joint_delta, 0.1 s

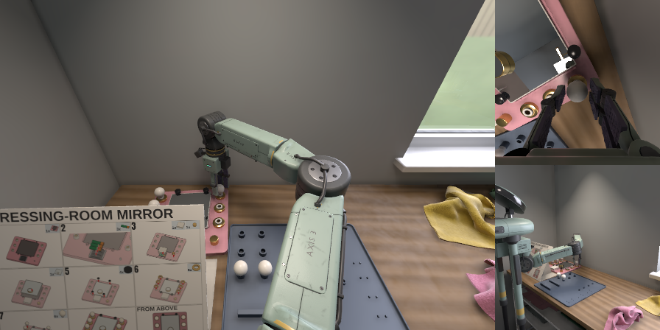R joints 30 101 -90 79 -79 92 -14, 809 102 65, 0 0 -100, 89 -45 0, 42. Torso joints 601. Base. Camera 244 0 549, 83 0 -57, 0 -100 0

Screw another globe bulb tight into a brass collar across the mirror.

R500489513500486511198500 B500500500
